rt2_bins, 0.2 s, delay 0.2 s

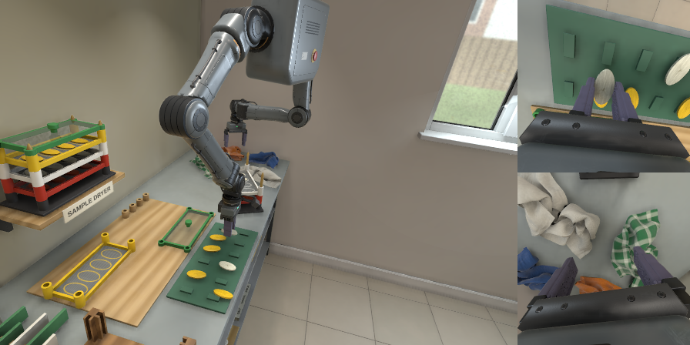R 340 -260 983, 0 0 -100, 57 82 0, 94. L 11 270 865, 0 0 -100, -26 96 0, 31. Base. Camera -461 1052 1546, 39 -81 -43, -87 -48 11

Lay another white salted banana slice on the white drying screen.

0 128 128 128 128 128 128 0 155 103 136 128 130 141 173 128 128 128
